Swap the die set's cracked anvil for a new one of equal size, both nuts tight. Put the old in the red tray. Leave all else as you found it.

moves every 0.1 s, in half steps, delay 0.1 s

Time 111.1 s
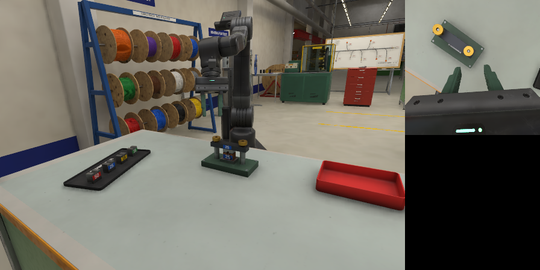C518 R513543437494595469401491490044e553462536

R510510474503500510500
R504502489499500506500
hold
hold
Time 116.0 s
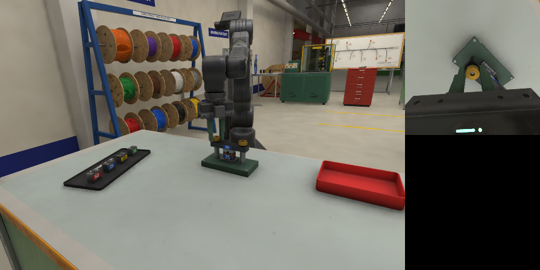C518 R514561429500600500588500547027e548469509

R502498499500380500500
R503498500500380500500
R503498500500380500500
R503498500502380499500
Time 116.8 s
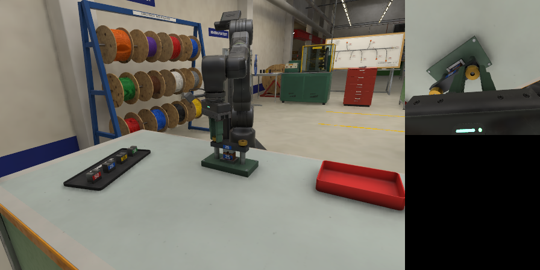C518 R514561429500600500435500576027e548469509

R503498500500428500500
R503498500500474500511
hold
hold
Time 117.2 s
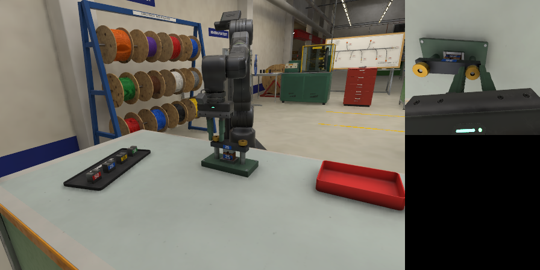C518 R514561429500600500409500542027e548469509

hold
hold
hold
hold
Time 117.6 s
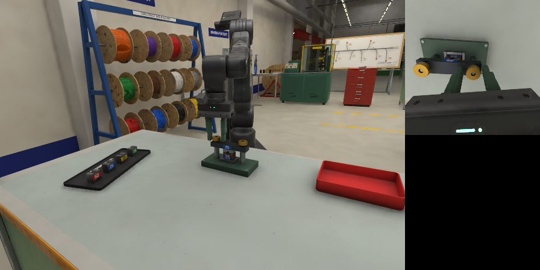C518 R514560429500600500409500542038e548469509

hold
R501498504500550500500
R501498504500600500500
R500498503500618500500
R501500502500620500500
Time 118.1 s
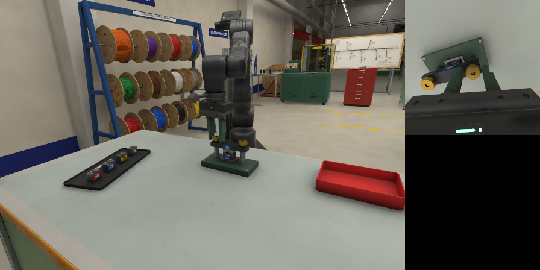C518 R514560429500600500447500585038e548469509

R501500502500620500500
R501500502501620502500
R501498502501620502500
R501498502500620500500
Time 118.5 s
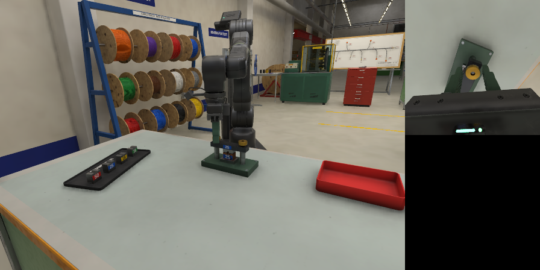C518 R514561429500600501533500594038e548469509

R501498502498622501500
R500498503498622501500
R502498503500620500500
R501498502500620500500
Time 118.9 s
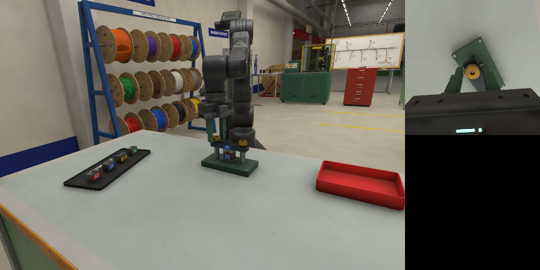C518 R514560429500600500595500533038e548469509

R501500502500620500500
R500500503500620500500
R500498503500622500500
R501498502500622500500
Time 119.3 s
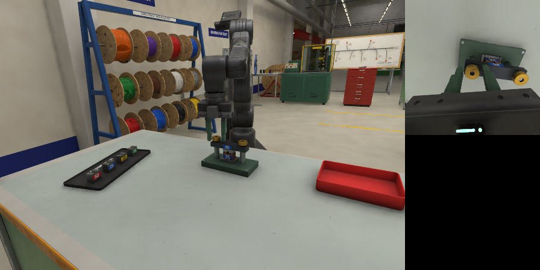C518 R514561429500600500584500446038e548469509

R501498502500620500500
R501498502500620500500
R501498502498620501500
R502500503498620501500
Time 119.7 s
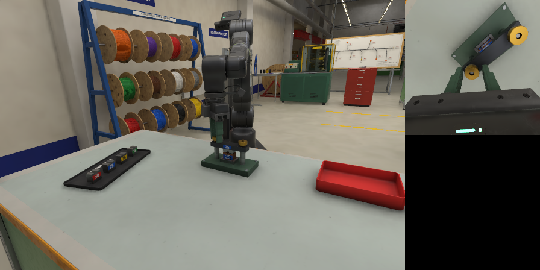C518 R514561429500600500511500401038e548469509

R502498503500620500500
R501498502500612500462
R500498503500572500500
hold
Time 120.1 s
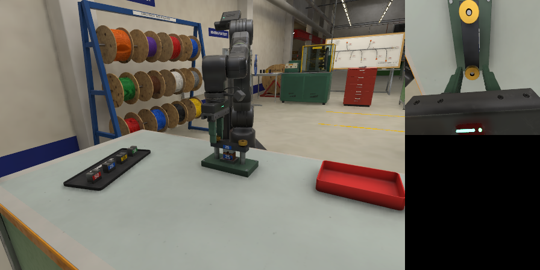C518 R514561429500600500440500420032e548469509

hold
hold
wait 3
R501498502498492501500
R501498502500452500500
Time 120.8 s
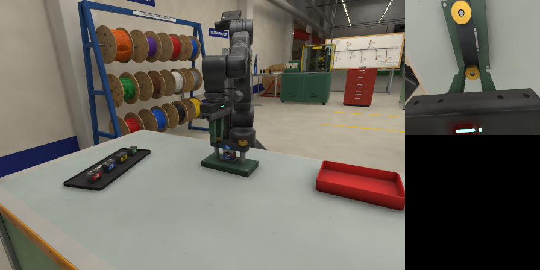C518 R514561429500600500440500420027e548469509

R501498502500406500500
R501498502500384500500
R500498500500380500500
R500498500500380500500
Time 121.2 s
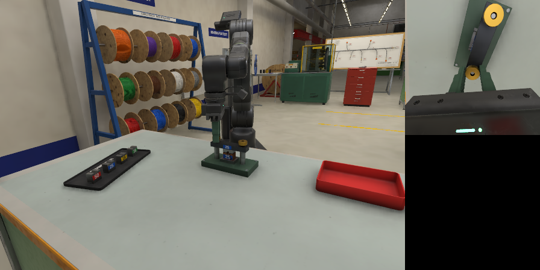C518 R514561429500600500503500400027e548469509

R500498500500378500500
R500498500500378500500
R500498500500380500500
R500498500500380500500
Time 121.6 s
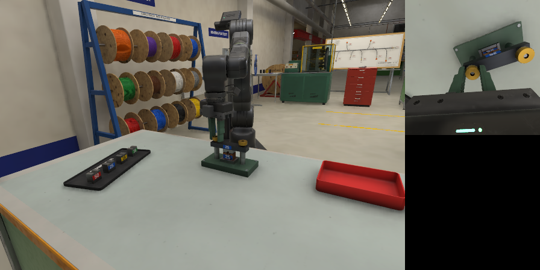C518 R514560429499600500580501440027e548469509

R502498499502378499500
R502498499502378499500
R502498499499380498500
R502498499499380498500
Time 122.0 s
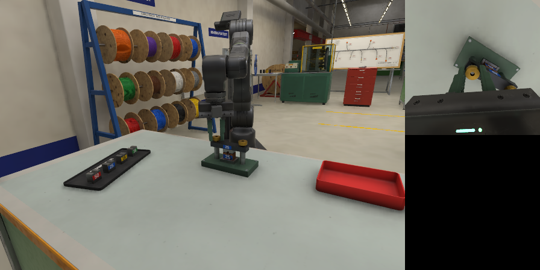C518 R514560430499600501597500526027e548469509

R502498499499380498500
R502498499499380498500
R503498500500378500500
R503498500500378500500
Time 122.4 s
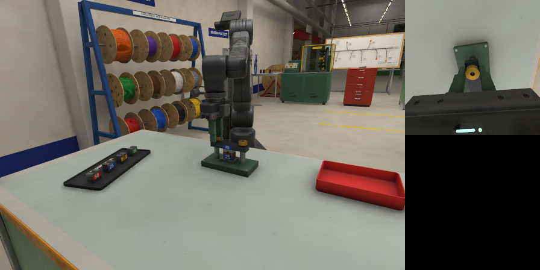C518 R514560429500600500541500591027e548469509

R503498500502380499500
R503498500502380499500
R503498500502380499500
R503498500500378500500
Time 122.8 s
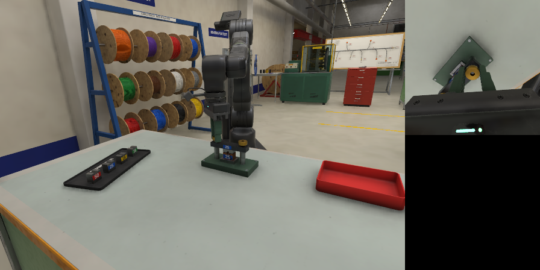C518 R514560429500600500454500589027e548469509

R503498500500386500500
R503498500500430500500
R501498502500474500511
hold
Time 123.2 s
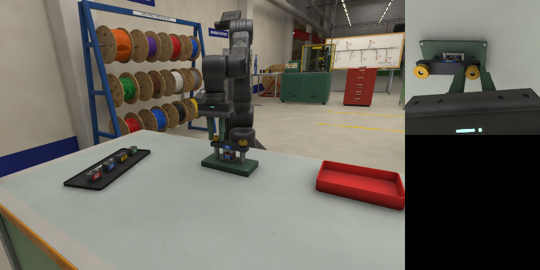C518 R514560429500600500410500543027e548469509

hold
hold
hold
hold
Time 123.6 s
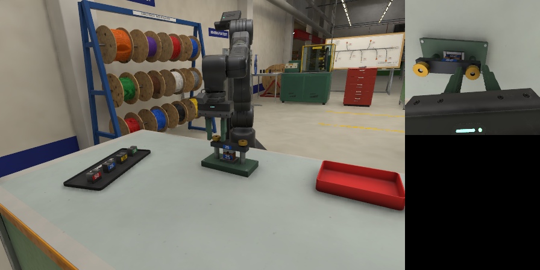C518 R514560429500600500409500542038e548469509

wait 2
R501500502500550500500
R501500502500600500500
R502498503500620500500
R502498503500620500500
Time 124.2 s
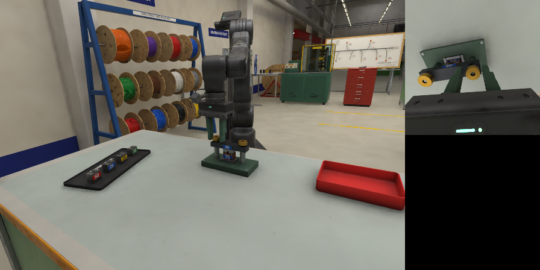C518 R514560429500600500438500579038e548469509

R501498502500620500500
R501498502500620500500
R501498502500620500500
R501498502501620502500
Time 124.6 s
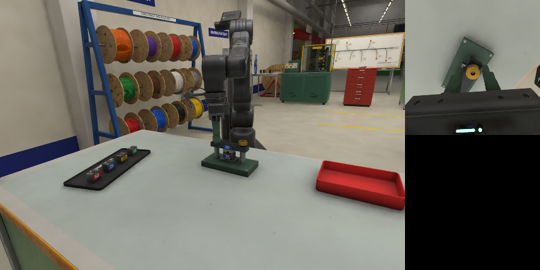C518 R514560429500600500523500597038e548469509

R500498503501622502500
R501500502498622501500
R501498502498620501500
R501498502500620500500
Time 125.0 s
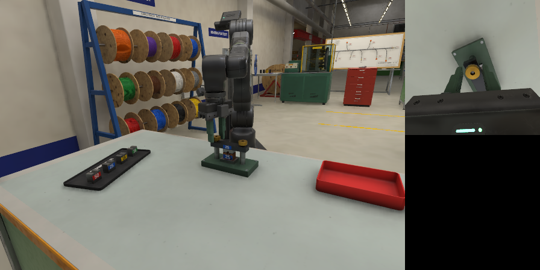C518 R514560429500600500590500543038e548469509

R500498503500620500500
R500500503500620500500
R502498503500620500500
R501498502500622500500
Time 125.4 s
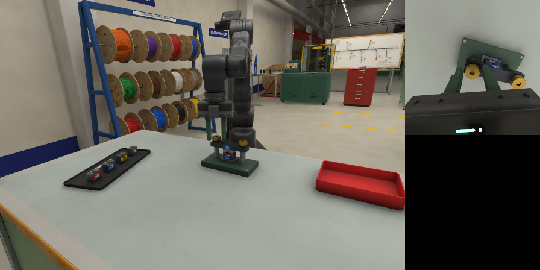C518 R514560429500600500590500456038e548469509

R501498502500622500500
R501500502498620501500
R501498502498620501500
R502498503500620500500
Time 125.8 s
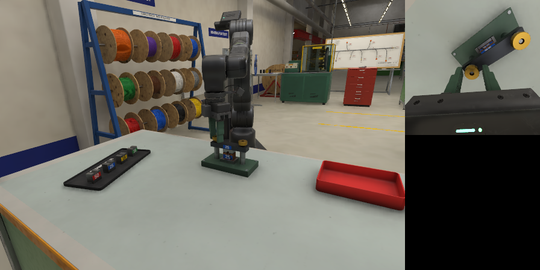C518 R514560429500600500522500402038e548469509

R500498503500620500500
R500500503500612500462
R501498502500572500500
hold
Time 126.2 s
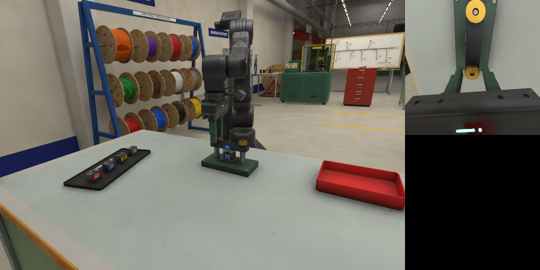C518 R514560429500600501443501418038e548469509

R501498502498504501500
hold
hold
hold
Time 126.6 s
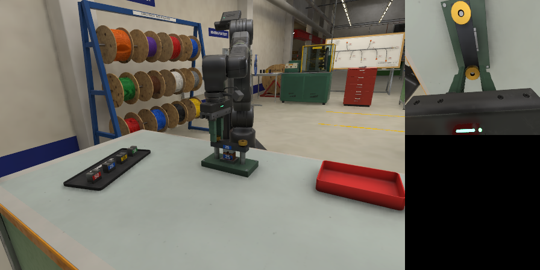C518 R514560429500600500439500421027e548469509

hold
R501500502500492500500
R501498502500450500500
R501498502500404500500
R501498502500384500500
R500498500500380500500
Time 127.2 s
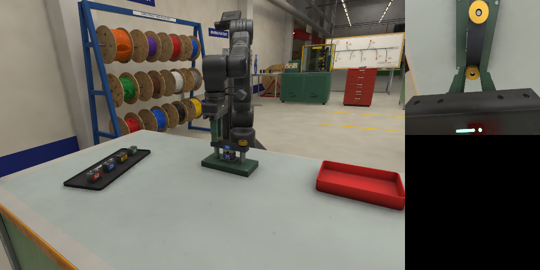C518 R514560429500600500481500402027e548469509

R500498500500380500500
R500498500500380500500
R500498500500378500500
R500498500500378500500
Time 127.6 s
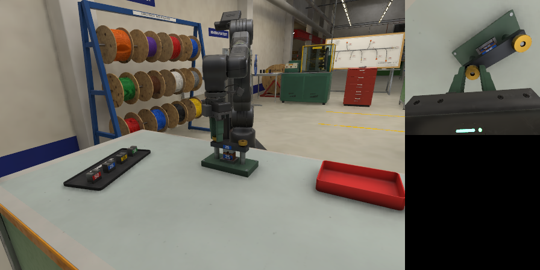C518 R514560429500600500565500424027e548469509

R500498500500380500500
R502498499502380499500
R502498499502380499500
R502498499500378500500
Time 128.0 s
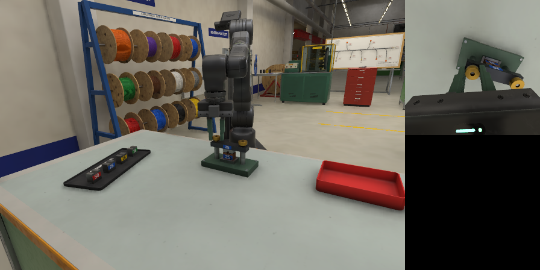C518 R514560430500600501600500503027e548469509

R502498499499378498500
R502498499499380498500
R502498499499380498500
R503498500500380500500
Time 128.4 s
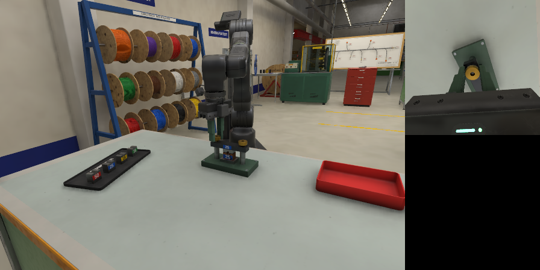C518 R514560429500600500560500580027e548469509

R503498500500378500500
R503498500502378499500
R503498500502380499500
R503498500502380499500
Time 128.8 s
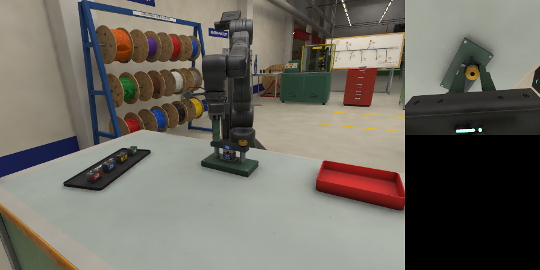C518 R514560429499600500474500597027e548469509

R503498500500380500500
R504498502500388500500
R504498502500428500500
R502498503500472500511
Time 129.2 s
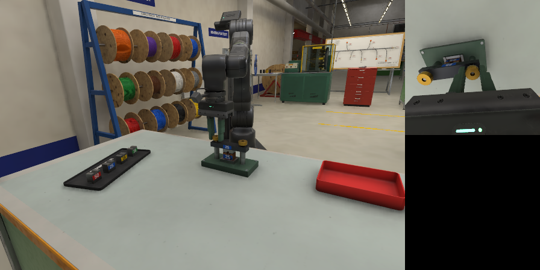C518 R514560429500600500412500547027e548469509

hold
hold
hold
R501500502
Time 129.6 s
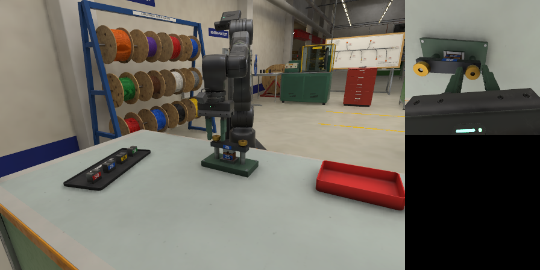C518 R514560429500600500409500542038e548469509

hold
R501498502
hold
hold
R501498502500550500500
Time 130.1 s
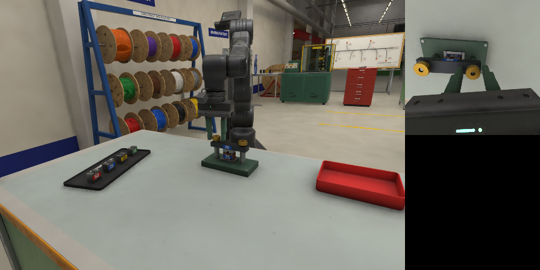C518 R514560429500600500409500542038e548469509

R501500502500600500500
R501500502500620500500
R500498503500620500500
R500498503500620500500
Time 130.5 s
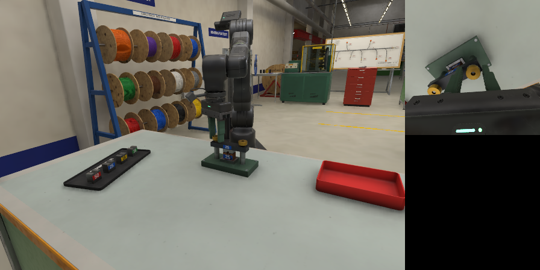C518 R514560429500600500467500595038e548469509

R501498502500620500500
R501498502500622500500
R501498502498622501500
R501498502498620501500
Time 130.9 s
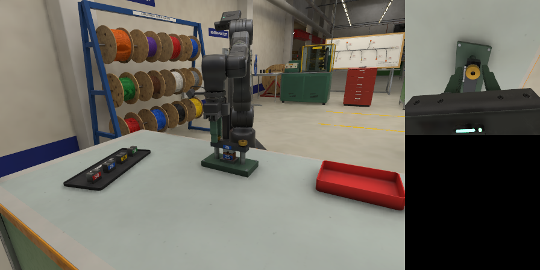C518 R514560429500600500554500584038e548469509

R502498503500620500500
R501500502500620500500
R501500502500620500500
R501498502500620500500
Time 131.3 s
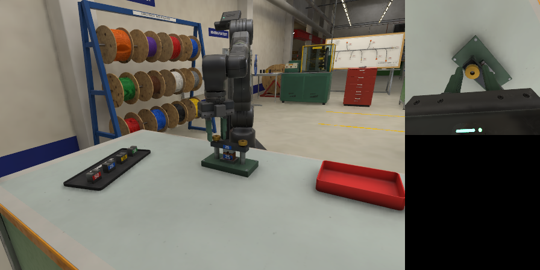C518 R514560429500600500599500511038e548469509

R500498503500620500500
R500498503500622500500
R501498502500622500500
R501498502500620500500
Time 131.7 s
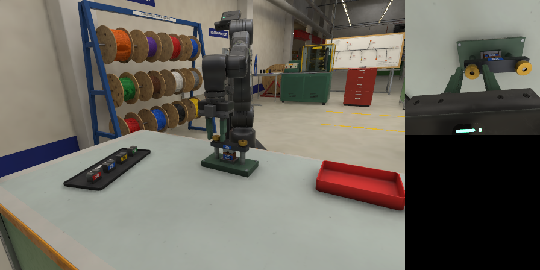C518 R514560429500600500570500429038e548469509

R502500503500620500500
R501500502498620501500
R501498502498620501500
R500498503500620500500
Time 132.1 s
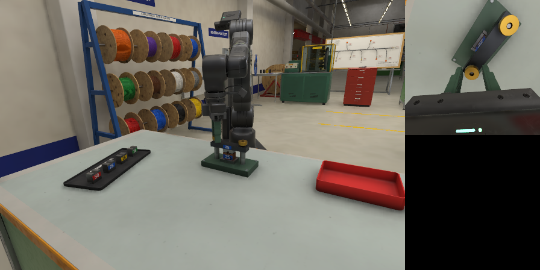C518 R514560429500600500489500401038e548469509

R500498503500614500462
R501498502500572500500
hold
hold
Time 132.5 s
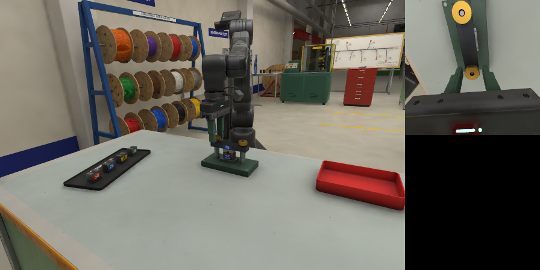C518 R514560429500600501439500421030e548469509

R501500502498500501500
hold
hold
R501498502500500500500
R501498502500492500500
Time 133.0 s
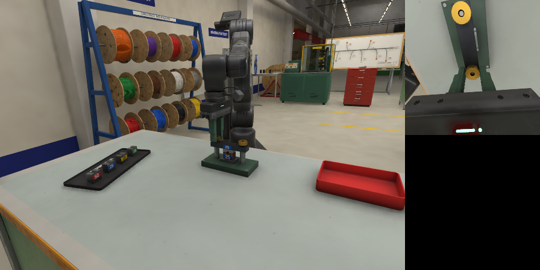C518 R514560429500600500439500421027e548469509

R501498502500450500500
R501498502500406500500
R501498502500384500500
R500498500500380500500
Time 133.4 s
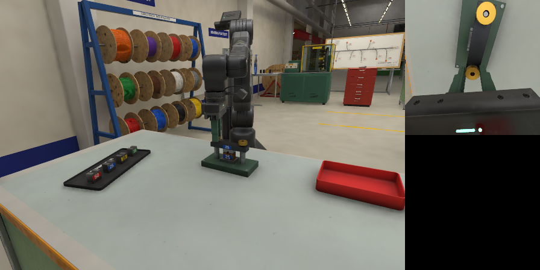C518 R514560429500600500492500400027e548469509

R500498500500380500500
R500498500500380500500
R500498500500378500500
R500498500502378499500
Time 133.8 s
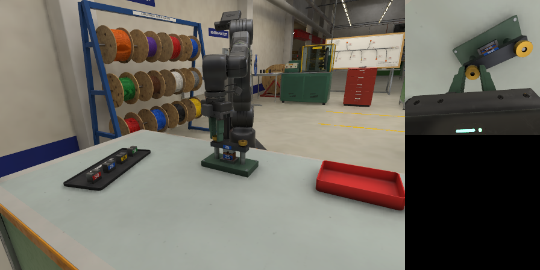C518 R514560429500600500573500432027e548469509

R500498500502380499500
R502498499500380500500
R502498499500378500500
R502498499499378498500
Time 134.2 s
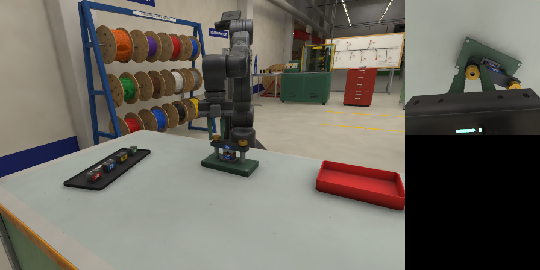C518 R514560430500600501599500515027e548469509

R502498499499380498500
R502498499499380498500
R502498499500380500500
R503498500500380500500
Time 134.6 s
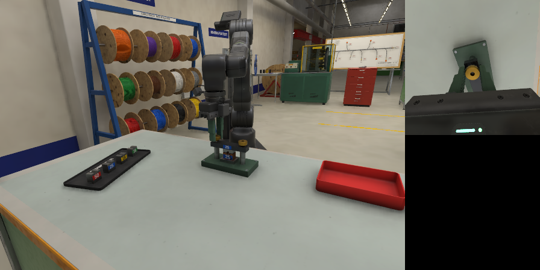C518 R514560429499600500551500586027e548469509

R503498500502378499500
R503498500502378499500
R503498500502380499500
R503498500502380499500
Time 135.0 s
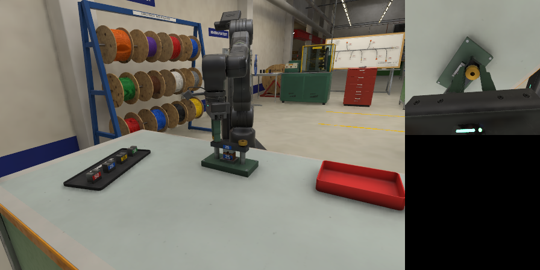C518 R514560429499600500464500593027e548469509

R503498500502378499500
R503498500500386500500
R503498500500430500500
R503498500500474500511
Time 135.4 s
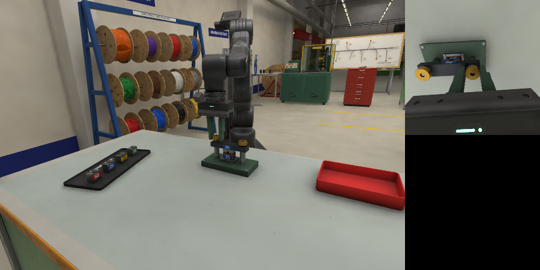C518 R514560429500600500410500544027e548469509

hold
hold
hold
hold
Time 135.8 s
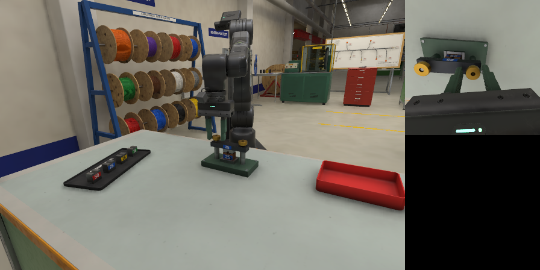C518 R514560429500600500409500542038e548469509

hold
R501500504500550500500
R501500504500600500500
R500498503500620500500
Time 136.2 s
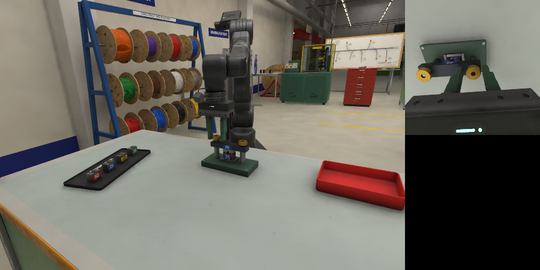C518 R514560429500600500430500571038e548469509

R501498502500620500500
R501498502498620501500
R501498502498620501500
R501498502500622500500
